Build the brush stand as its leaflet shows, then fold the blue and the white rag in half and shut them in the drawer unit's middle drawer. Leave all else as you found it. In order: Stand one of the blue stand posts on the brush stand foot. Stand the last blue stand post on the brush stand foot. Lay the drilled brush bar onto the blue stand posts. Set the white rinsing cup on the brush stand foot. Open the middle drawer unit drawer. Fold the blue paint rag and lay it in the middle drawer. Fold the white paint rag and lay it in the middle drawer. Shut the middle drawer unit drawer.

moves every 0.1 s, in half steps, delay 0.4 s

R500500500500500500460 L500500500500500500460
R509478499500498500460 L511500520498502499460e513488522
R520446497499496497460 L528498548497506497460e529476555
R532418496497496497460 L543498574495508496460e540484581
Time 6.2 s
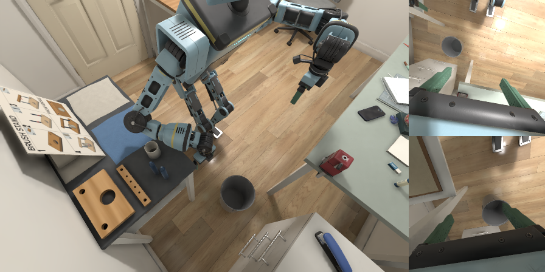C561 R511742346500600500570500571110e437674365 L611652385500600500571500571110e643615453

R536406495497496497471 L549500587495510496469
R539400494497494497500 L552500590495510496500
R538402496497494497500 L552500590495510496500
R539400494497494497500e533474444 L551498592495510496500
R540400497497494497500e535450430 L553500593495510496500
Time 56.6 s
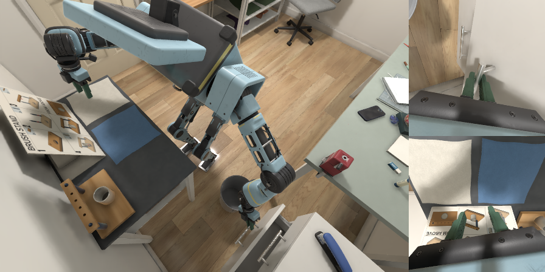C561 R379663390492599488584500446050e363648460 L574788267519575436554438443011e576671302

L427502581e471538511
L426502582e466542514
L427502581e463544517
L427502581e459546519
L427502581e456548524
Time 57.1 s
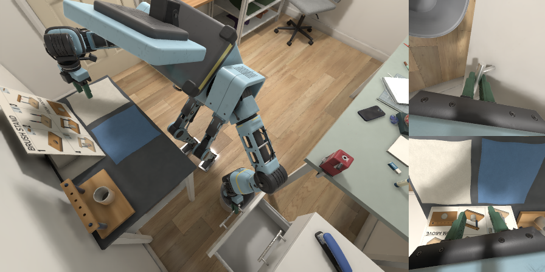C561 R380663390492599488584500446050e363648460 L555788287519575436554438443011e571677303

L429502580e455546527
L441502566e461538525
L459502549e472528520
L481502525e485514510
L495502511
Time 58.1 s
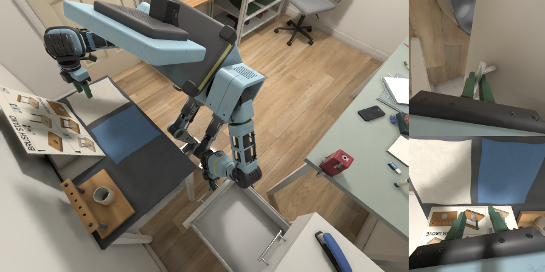C561 R379663390492599487584500446050e363648459 L526788318519575436554438443011e555695312

R514532500506460501500e498478518 L498496501
R514532500506458501500e499482513 L488474511
R513532501504460499500e502498506 L478450521501500502500
R514534502504460499500e502510503 L479426512506502513500
R516534501506460501500 L488408496511502526500
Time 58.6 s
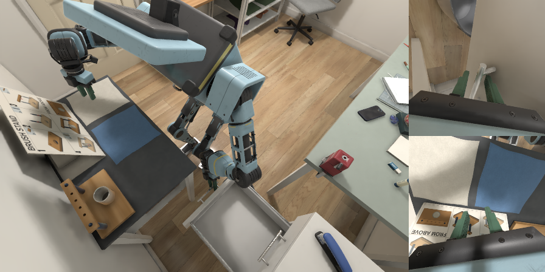C561 R382668390494599488594501466036e363645463 L526788318519575436554438443035e554695312

R514532500506460501500 L495400479514502537500
R514534500506458501500 L497400465514504537500e582396457
R513534501506458501500 L502408437506502518500e565396461
R513534501506460501500 L508418411498498497500e542410470
R513532501504460499500 L508430394494496485500
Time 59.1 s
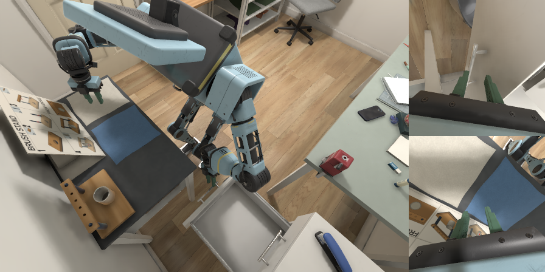C561 R386677390498600492600502504036e363645464 L522770320508580441561449439035e560687306

R513534501504460499500 L502434388494496482500
R513532501504460502500 L485430396494496485500
R513530501504462502500 L466424404494496487500
R510526500504470499500 L447420418496498491500
R506518501503480500500 L434418431495498493500
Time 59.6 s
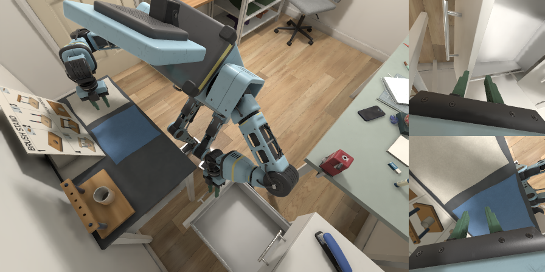C561 R389686390500600497590501543036e363649463 L523747299504582443564453438035e576662297

R503508500501490502500 L427416439495500493500e452488473
L422416442495500493500e442488470
L418416453494500495500e433494471
L414420468495500493500e422498472
L414430490499506491500
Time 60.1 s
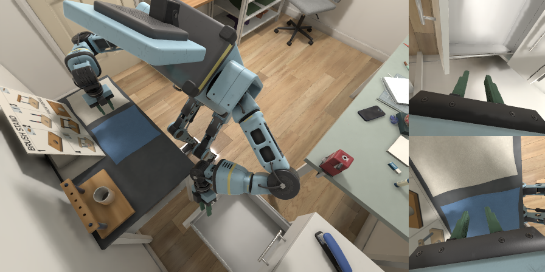C561 R392693391500600500575500566036e364653461 L510726276513578439560445442035e574653292

L416442510503514490500
L428460526509526491500
L438472537516534491500
L443480548519538492500
L443484558519540492500e461490493
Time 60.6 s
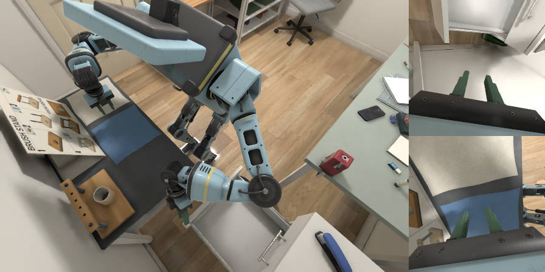C561 R392693390500600500575500566036e364653461 L487704268516576437554440441035e555651285

L444490569517540490500e448492495
L445494578519538489500e444498498
L444494584520538491500e440498501
L445494585519538492500e436482499
L446496587519538489500e432482501
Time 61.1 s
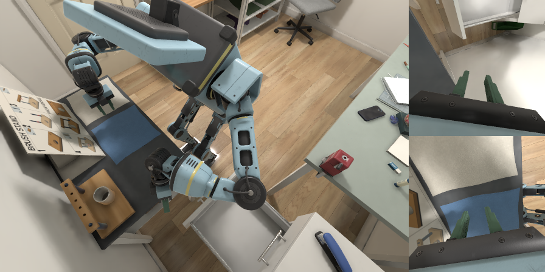C561 R392693390500600500575500566036e364653461 L470697280503584446526447419035e542650282

L447496584519538489500e434494507
L447496584520538491500e433500513
L448496586520538491500e431502517
L448494586519538492500e431500520
L448494586519538492500
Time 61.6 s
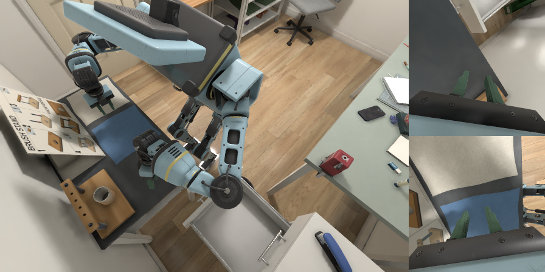C561 R392693390500600500575500566036e364653461 L455696303496592462489462408035e524647282

L448494586519538489500
L448494586519538489500
L451494586519538492500
L455494581519536492500
L463496565515530494500
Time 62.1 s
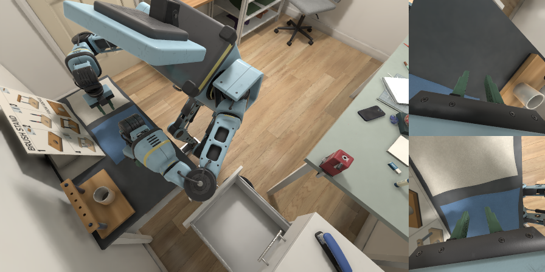C561 R392693390500600500575500566036e364653461 L441695327494598481453481414035e505647287

L474498546511522495500
L487498524
L496498508503502500500
hold
hold
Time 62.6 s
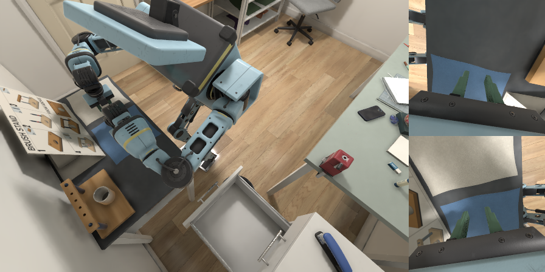C561 R392693391500600500575500566036e364653461 L429693348499600498427498432035e487649297

hold
R501524502 L500524500
R504548502 L501548502500502500500
R505560504500502500500 L502560503e505524504
R505560504 L501560504
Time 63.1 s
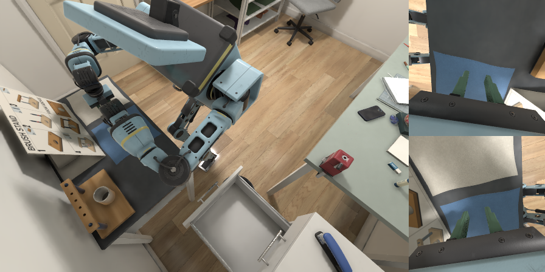C561 R392693390500600500575500566036e364653461 L428693350500600500425500434035e485649299

R504550502 L500552503
R501538502 L501540502500502500500
R500530500 L500528500
R500522500 L500522500
R500518500
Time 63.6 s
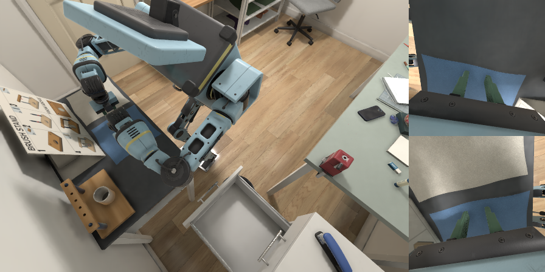C561 R393706391500600500576500565036e366657463 L428706350500600500425500434035e486654300

L500524500
hold
hold
R500516500499502498495 L500520500500500500495
R500514500499502498490 L500516500500500500490
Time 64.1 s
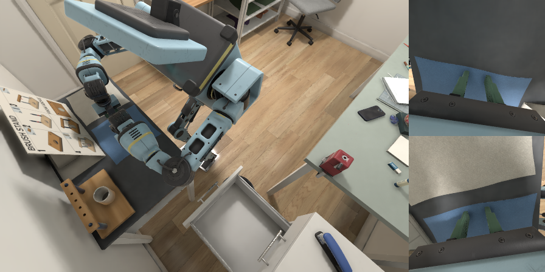C561 R393710391500600500576500565036e367660463 L428709350500600500424500435035e487657300

hold
R499512498498500501492 L498514497500500500492
R499514498
R498514497500500500493 L498516497500500500493
hold
R496512498497500500493 L498514497502500499492
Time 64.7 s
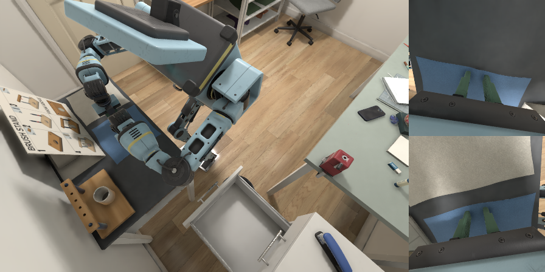C561 R393710392500600500576500565024e367660464 L428709351500600499424499435024e486657301

R496514498
R496514498500500500494 L499516498500500500495
hold
R496512498 L502514499500500500495
L502512499502498499495
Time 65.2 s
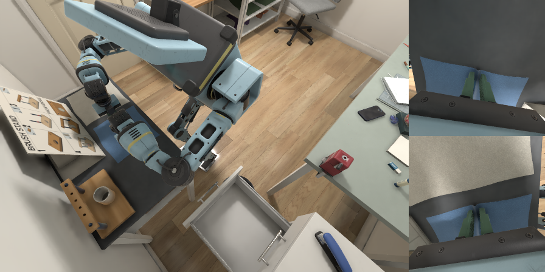C561 R394710392500600500576500565014e367660464 L428709351500600500424500435012e486657301

R497510500
R497506500 L499508498
R497504500e498494501 L500506497500500500500
hold
R499504498498500501495
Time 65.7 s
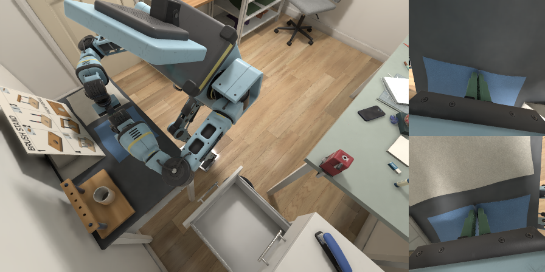C561 R394710392500600501576499565008e367660463 L428709351500600500424500435002e486657300

hold
R497504500500500500500
hold
hold
R497468500 L500468497
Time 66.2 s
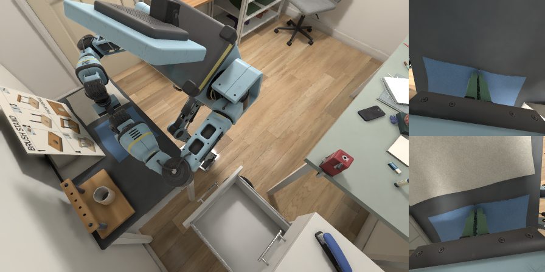C561 R393710391500600500576500565003e366659463 L428709351500600500424500435002e487657300

R499430498 L500432497
R505404497 L504406495
R514400488e486460466 L514400488e500444483
R529412465497498502500e483448438 L531412468497498502500e526430467
R546430443495496506500e484440416 L551432447492496506500e554430452
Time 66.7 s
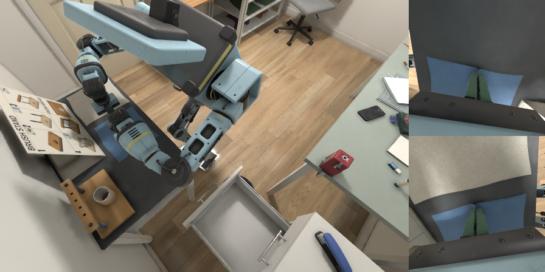C561 R393705391500600500576500565002e366658463 L428705350500600500424500435002e486656300

R560452428493494507500e493444397 L566452434493494507500e576452448
R564466421491494509500e505454389 L571466428493494507500
R565472419491494509500e513454390 L572474425491494509500
R567474418491494509500e521452392 L572474425491494509500
R565474419491494509500e533462394 L573476426493494507500
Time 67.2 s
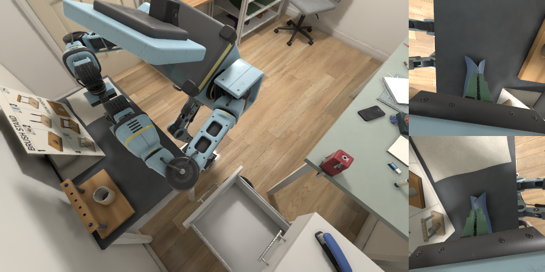C561 R401683382497600497574505567002e362646450 L436682342496600496426495433002e492640293

R561474423493494507500e540476401 L569476431492496506500
R548480439493496505500e537484425 L554480445493496505500
R533488460495498503500e525488453 L537486462495496503500
R518494480497498502500 L519492482
hold
